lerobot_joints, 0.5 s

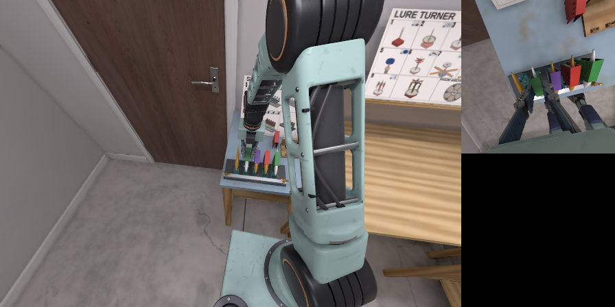R joints -28 34 -9 113 9 34 11, 448 159 116, 0 0 -100, 5 -100 0, 20. Torso joints 434. Base. Camera -8 149 741, 57 11 -81, 19 -98 0
{"j1.pos": -27.8, "j2.pos": 33.9, "j3.pos": -8.6, "j4.pos": 113.2, "j5.pos": 8.7, "j6.pos": 33.7, "j7.pos": 10.6, "grip.pos": 15, "t1.pos": 434.4, "forward.pos": 0.0, "left.pos": 0.0, "turn_left.pos": 0.0}

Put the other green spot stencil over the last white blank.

{"j1.pos": -27.5, "j2.pos": 35.0, "j3.pos": -8.2, "j4.pos": 113.2, "j5.pos": 8.9, "j6.pos": 32.8, "j7.pos": 10.3, "grip.pos": 0, "t1.pos": 434.3, "forward.pos": 0.0, "left.pos": -0.1, "turn_left.pos": 0.0}
